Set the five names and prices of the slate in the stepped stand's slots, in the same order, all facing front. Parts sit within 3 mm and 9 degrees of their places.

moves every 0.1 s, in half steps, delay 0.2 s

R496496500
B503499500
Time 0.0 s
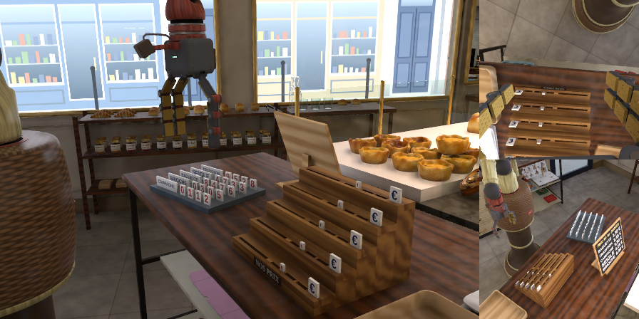C515 R477545430499600500441499581132e400408454

B510495500
B520490500
R504500502 B529486500
B535484500
B536483500
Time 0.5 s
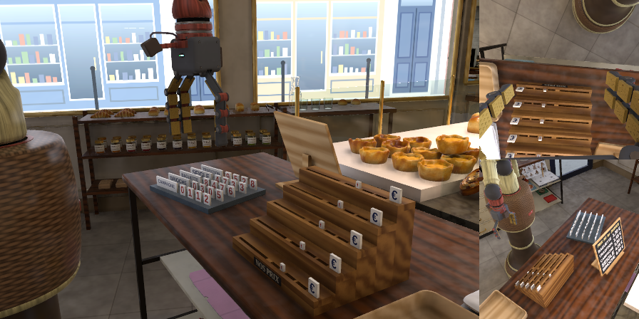C515 R484544431499600500441499581132e408409455

B534484500
B527487500
B517492500
B507497500
hold
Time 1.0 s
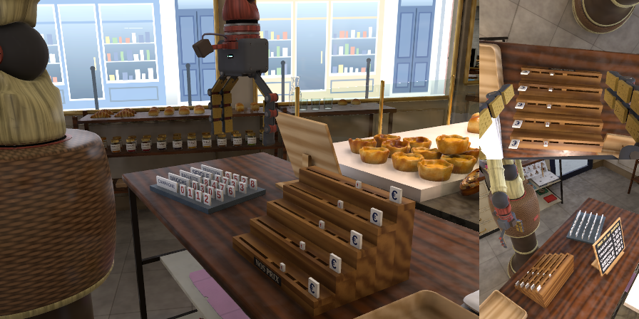C515 R501545434498600500441499581132e423408458

hold
hold
hold
R507498513500498500500
R510494529500494500500
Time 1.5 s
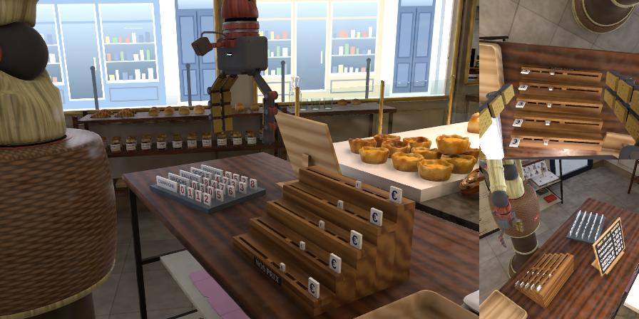C515 R501545434499600500441499581132e424409458

R519490556500486500500
R529488579500478500500
R540488596500472498500
R545488602500468498500
R547488604502464500500
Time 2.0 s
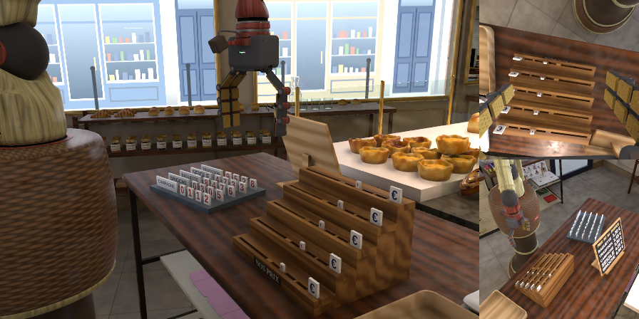C515 R507543449499600499430500572132e427409464

R545488604502462500500
R544488602502462498500
R542488600502462498500
R540488596502460498500
R540488594502460500500
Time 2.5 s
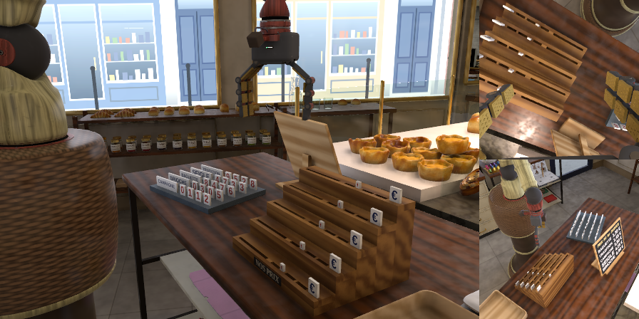C515 R520541475499600499411499545132e434411473

R540488592502460498500
R541490590502462498500
R539490590502462498500
R538488592502462498500
R538488592500460498500
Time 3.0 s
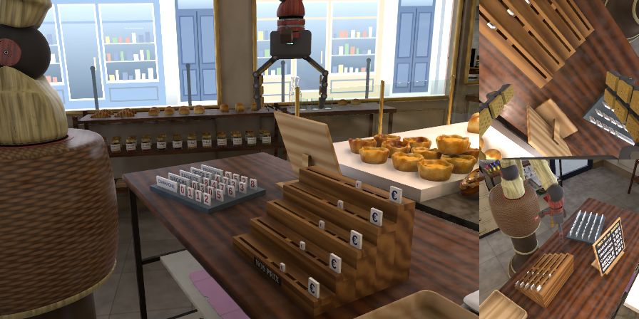C515 R531539498499600499401499512132e442416483

R540488592500460498500
R540488594502460498500
R540488598502462500500
R544488600502462498500
R543488602502462498500
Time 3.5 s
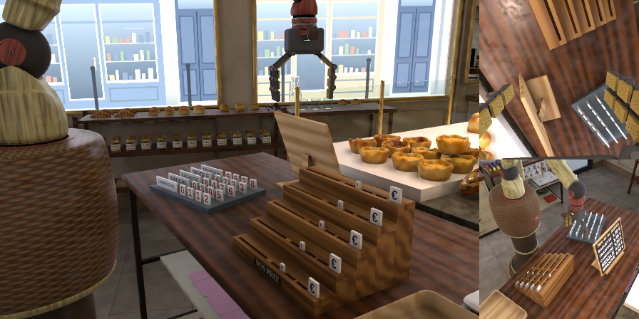C515 R542537522499600499403499477132e450423494

R543488604502464498500
R543486604500466498500
R542488598500470498500
R539490588502476498500
R529492565502484498500
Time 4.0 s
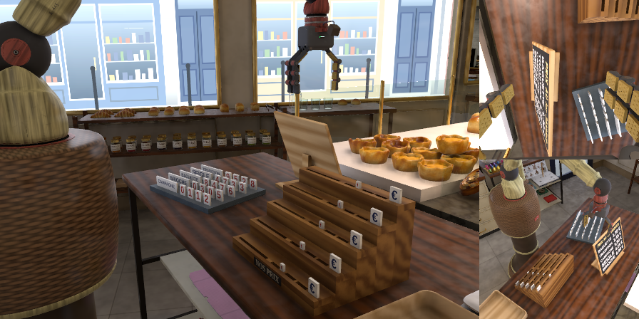C515 R554535548499600499414498448132e461437508

R517492540502490498500
R505494516
R498494502502498498500
hold
R498496498
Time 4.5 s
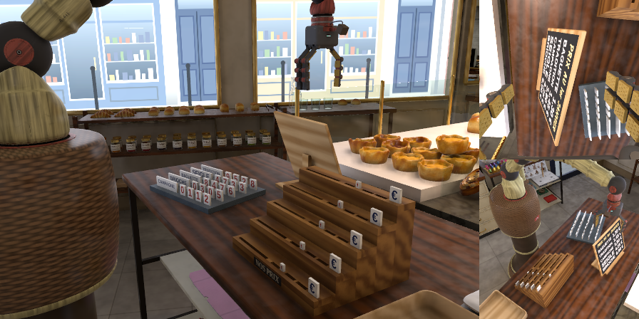C515 R558534558500600499419499441132e464444513

hold
R492500501500500500460
R480502504500500500460
R457506510500500500460
R432514518
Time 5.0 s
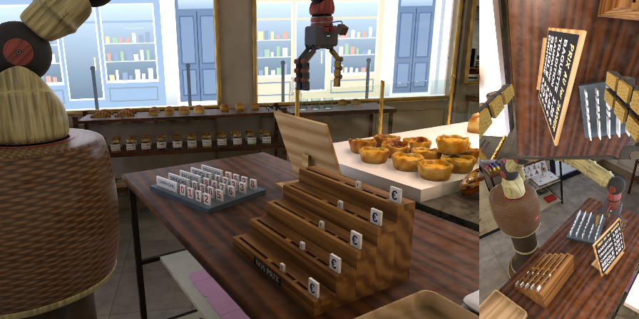C515 R557535559500600500419499441132e463443513

R412520525500498500500
R399524530500496500460
R395526531500496500460
R393526531500498500460
R395528529500496502460
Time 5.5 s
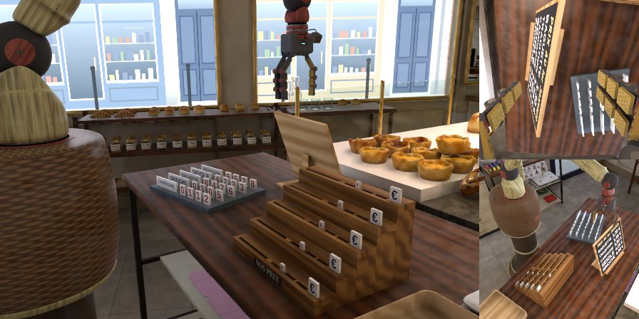C515 R536541565501600500421500439105e451432514

R397530529500496502460
R401538528500496502460
R405546526500496502460
R408556524502496502460
R412560525502498500462
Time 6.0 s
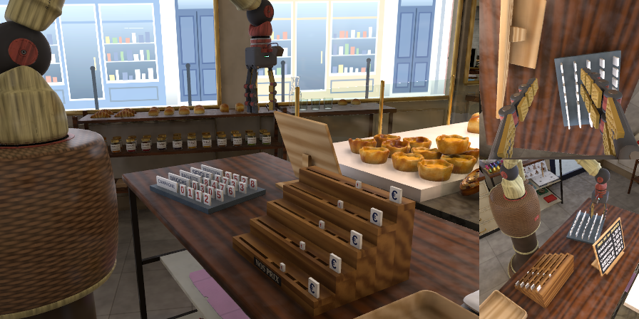C515 R511550573501600499422500437059e439426518

R412560523500498500500
R412560525500496502500
R412560525
R412562523502496502500
R412560523
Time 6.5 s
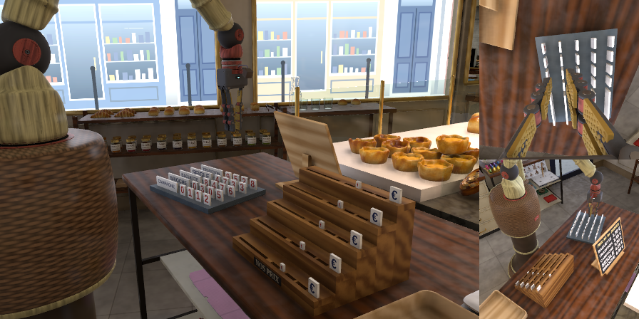C515 R488567580500600499424500435021e432427524

R412560523502496500500
R412560523
R412560525
R410562524500498502500
R412560525
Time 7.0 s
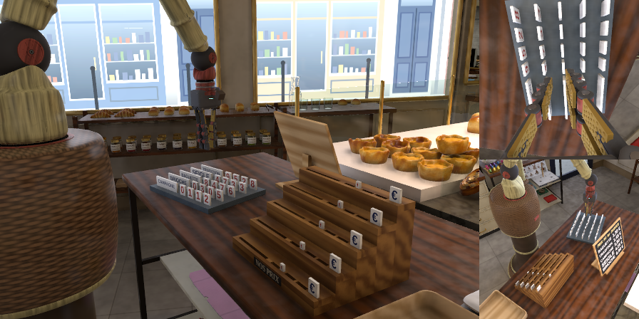C515 R466583586501600500426500433021e425432532

R416558523502496500500
R422554521
R435544515
R455528510
R475512506
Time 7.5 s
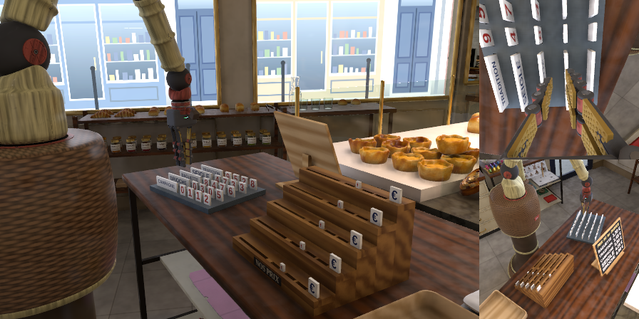C515 R445598592501600499427500431021e418440542

hold
hold
hold
hold
hold
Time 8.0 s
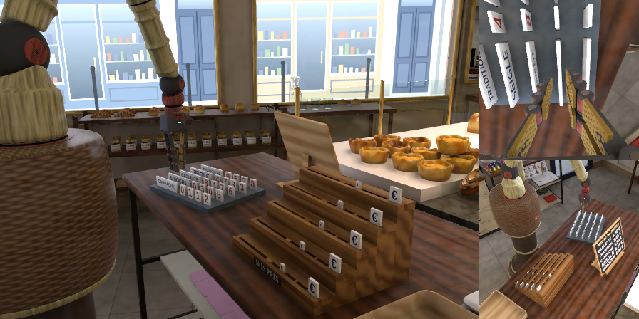C515 R442600593501600500427500431021e416441544

R498494496
hold
hold
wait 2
R500518496500498500500
R498538496
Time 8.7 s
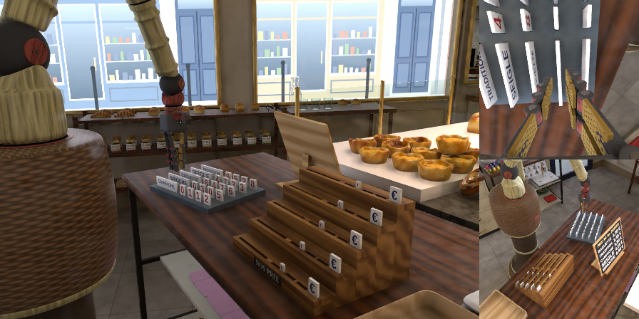C515 R442600593500600500427500431021e416440544

R498554496
R500546500
R500528496
hold
R500496498
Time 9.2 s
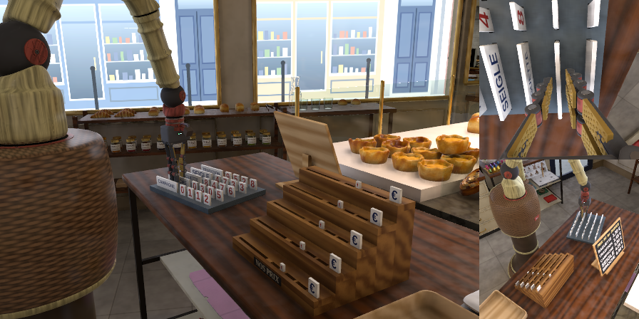C515 R442611593500600499428500431021e419448548

hold
hold
hold
R500496498500500500479
hold
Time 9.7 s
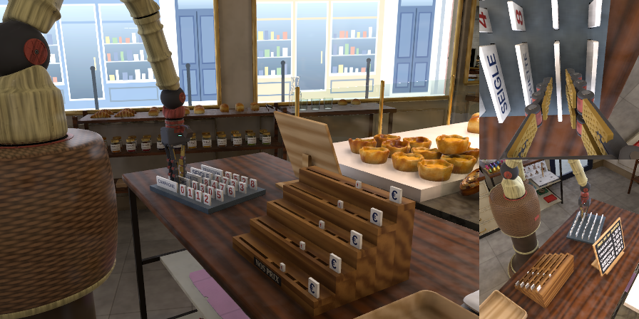C515 R442611593500600500428500431021e419449548

hold
hold
hold
hold
hold
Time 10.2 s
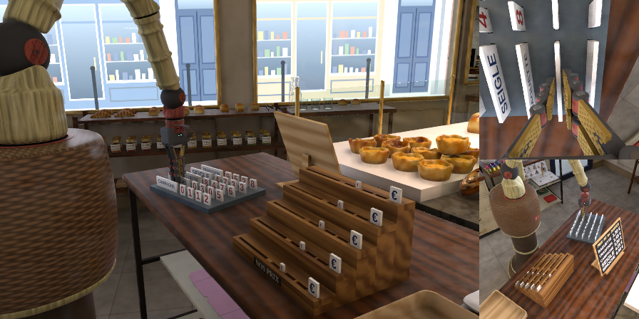C515 R442611593500600500428500431006e419449548

hold
hold
hold
R498494498
R498482498
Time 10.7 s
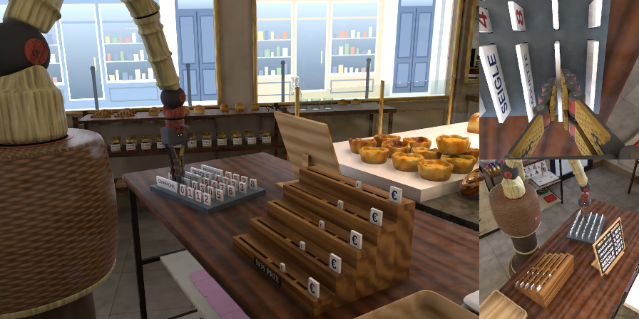C515 R442611593500600500428500431005e419449548

R498464496
R500436496
R503416492
R510420479
R518442457
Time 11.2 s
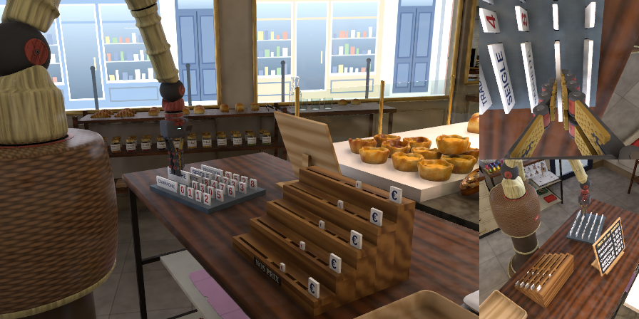C515 R442600593501600500428501431005e416440543

R532470428498502502500
R546486408500504500500
R551496392500506500500
R552498388498506500500
R552496390498506500500
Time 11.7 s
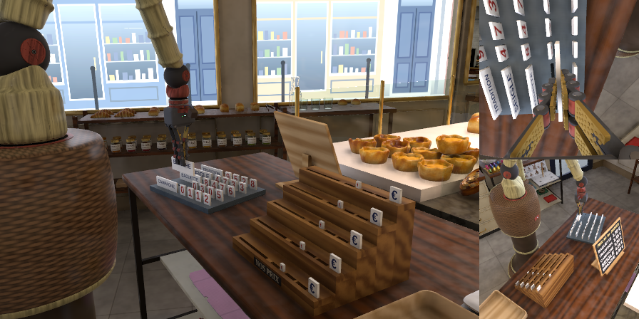C515 R450592578500600501427500432005e419433534

R551498392498506498500
R551498392498508498500
R552498390498508500500
R552496390498506500500
R552496390498506498500
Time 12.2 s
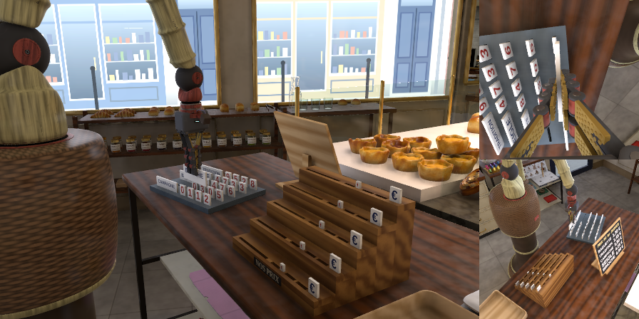C515 R463592551500600501423500437005e428429520

R552498390498508498500
R552498390498508498500
R554496390498508500500
R554496390498506500500
R554496390498508498500
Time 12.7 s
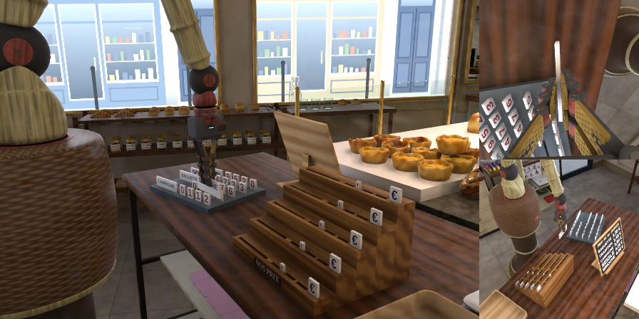C515 R477592521499600501418500442005e438427501

R552498390496508498500
R552496390496506498500
R553496392498506500500
R553496392498506500500
R551498392498506500500
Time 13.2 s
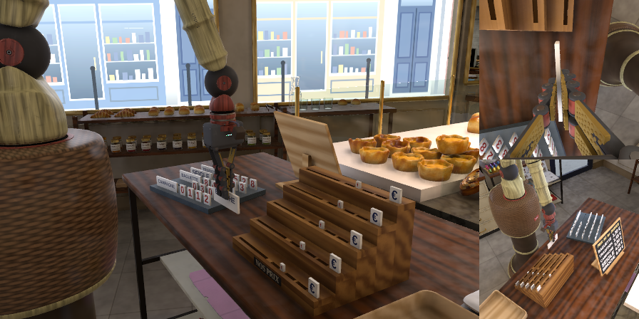C515 R490592494500600501415500447005e445428485

R551498392496506498500
R549498396
R539510415498504498500
R529524438
R515534469
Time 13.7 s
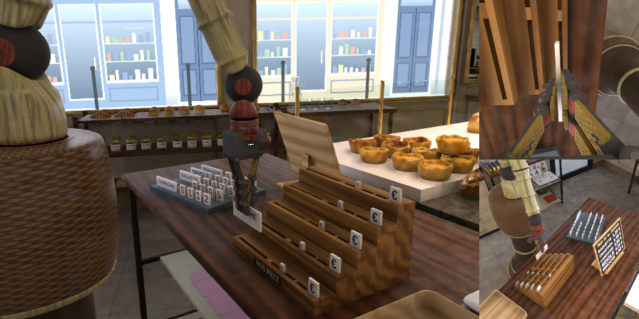C515 R503593468500600501413500451005e451432470

R505532488
R500518500
R496504502498500500500
hold
hold
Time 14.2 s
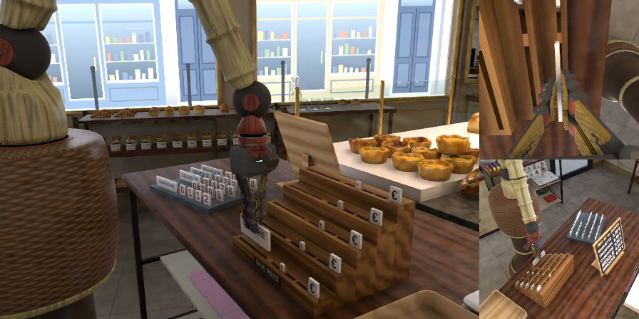C515 R505600464500600500413500451005e456437467

hold
hold
hold
R498498504
hold
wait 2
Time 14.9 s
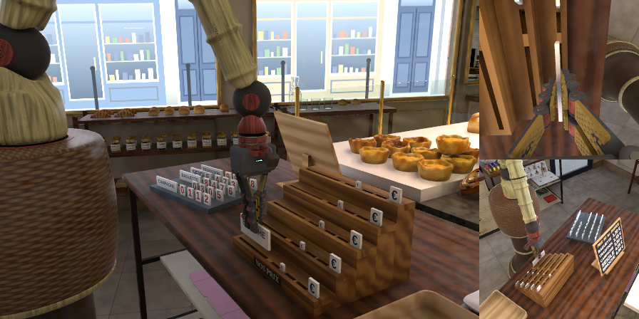C515 R505600465500600500413500451005e456437468

hold
R494498501
R490500503
R488502503
R492504501
R496506502
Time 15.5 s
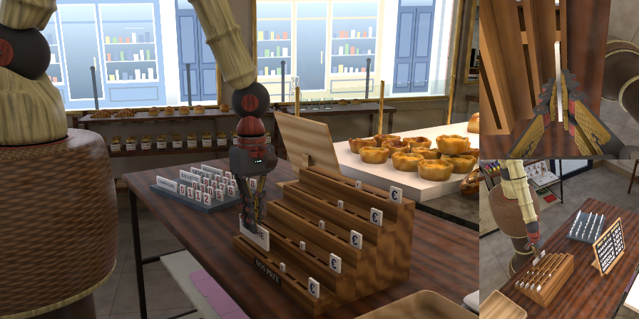C515 R504600465500600500413500451005e456438468

R498508500
R498508500
R498508500
R498508502
R498506502
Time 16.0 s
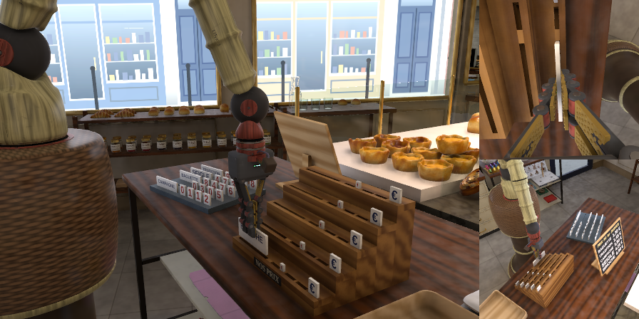C515 R504603465500600500413500451005e457440468

R498506500
R498506500
R496508500
R496508500
R496508500
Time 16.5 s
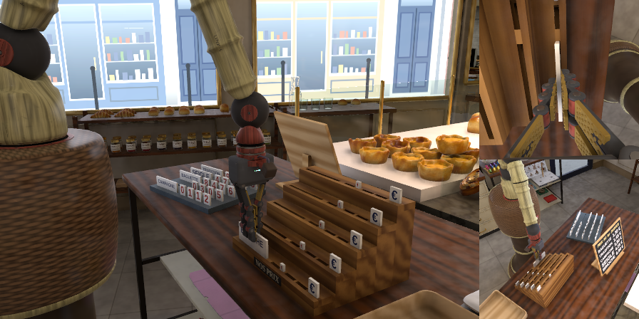C515 R504606465500600500413500452005e458441468

R498508502
R498504502
hold
hold
R498498500500500498515
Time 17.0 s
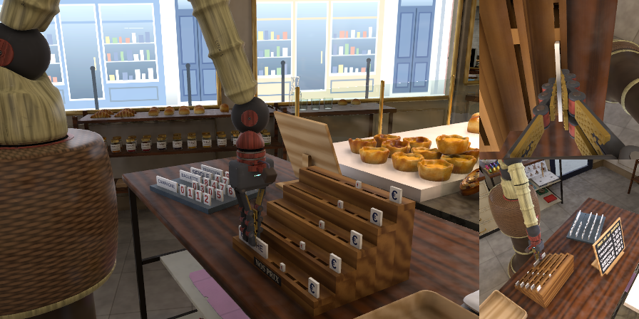C515 R504608465499600500413500451005e460443468

hold
hold
R498498500
hold
hold
hold
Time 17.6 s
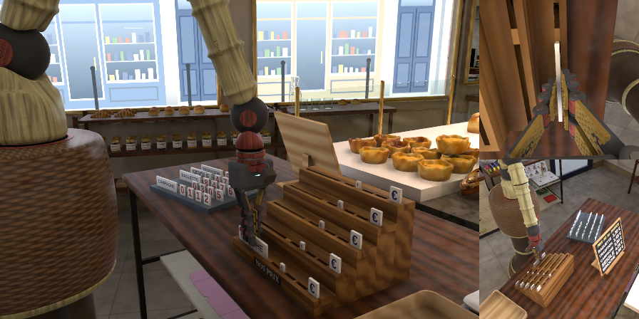C515 R504608465500600500413500452011e460443467

hold
R496492500
R496480500
R498464502
R497444508
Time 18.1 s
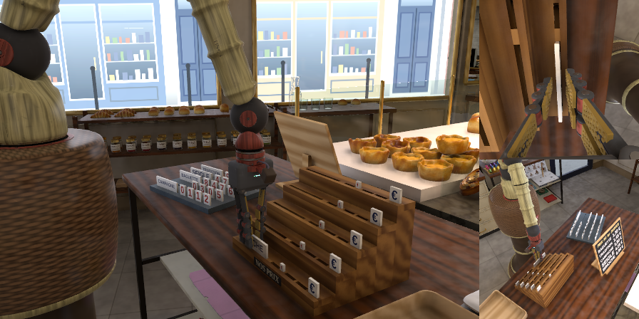C515 R503608465500600500413500452021e459442467

R494436522
R490452551500496500500
R485478583500494502500
R483496607500494502500
R482502617500492500500
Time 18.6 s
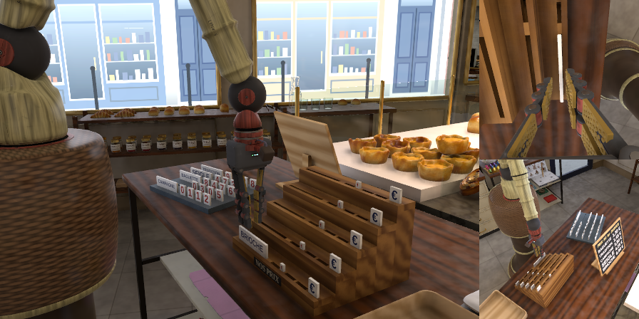C515 R502596472501600500413500450021e453434474

R480504619502490500500
R478504619502490500500
R478502619502490500500
R480502619502490500500
R480502621502490500500
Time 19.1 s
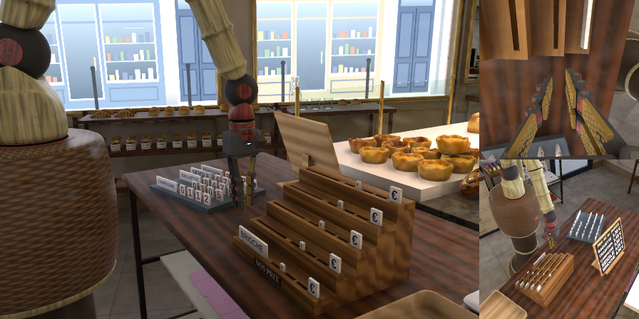C515 R498598501500600499417499444021e451435492

R480504621502490500500
R480504621504488500500
R480504619504490500500
R482504619502490500500
R480506617502490500500
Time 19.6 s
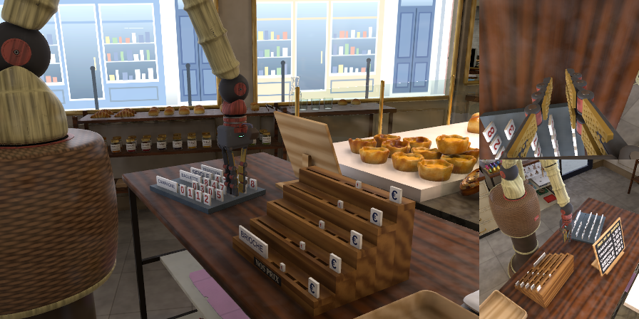C515 R493599531500600499423499436021e448438510

R482506613502492500500
R484510597502494500500
R488514569
R492512542504498500500
R499506516
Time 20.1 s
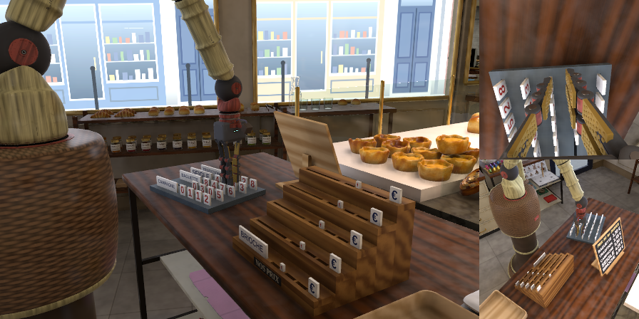C515 R489602559500600498427499431021e444444525

hold
hold
hold
hold
hold
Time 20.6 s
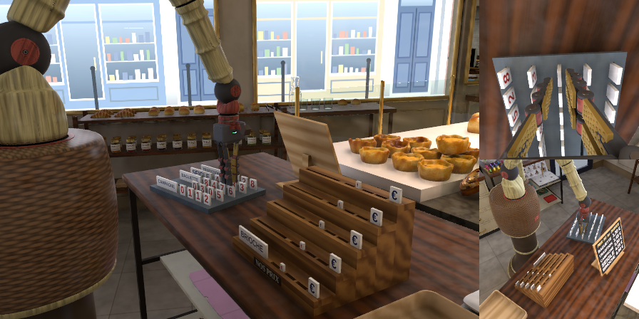C515 R489603563500600500428500431021e445445526

hold
R501496494
hold
hold
hold
R498510500
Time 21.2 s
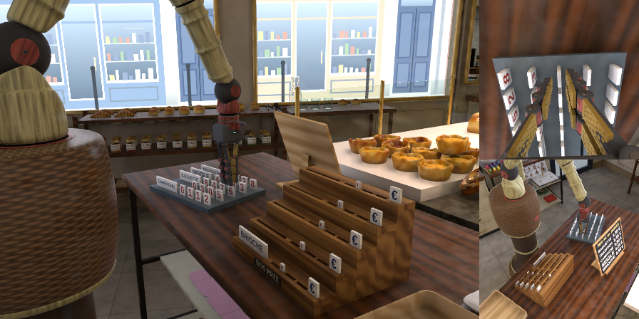C515 R489603562500600500428500431021e445445526

R496524500
R496534500
R500532498
R498520496
hold
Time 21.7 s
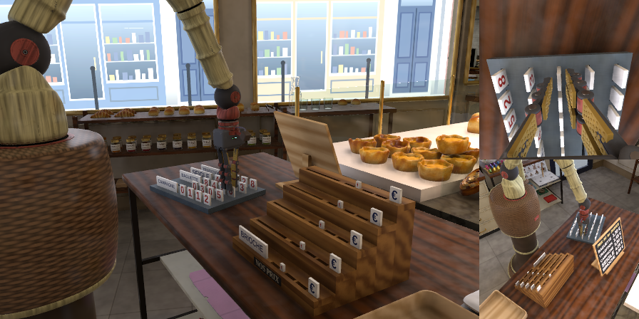C515 R488609563500600500428500431021e446448527

hold
hold
R500498498
R500498498500500500479
hold
